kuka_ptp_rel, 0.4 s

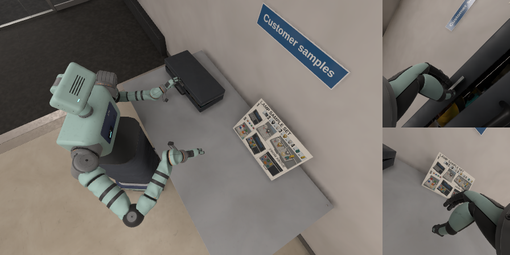R joints 64 55 -58 112 61 -69 86, 533 -95 200, 13 24 -96, 96 21 19, 50, tips 13 8 104, 18 70 105, 3 70 105. L joints -18 17 8 113 -74 -37 109, 397 475 112, 71 53 -46, -36 -27 -89, 13, tips 13 -27 104, 17 -52 106, 3 -52 105. Torso joints 294. Base. Camera 542 -421 1207, -3 43 -90, 100 4 -2

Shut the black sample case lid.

R: GRIP(49.8)
L: PTP_REL {A1 -0.19, A2 -0.10, A3 -0.42, A4 -0.63, A5 -1.89, A6 -0.28, A7 1.52}
L: GRIP(10.0)
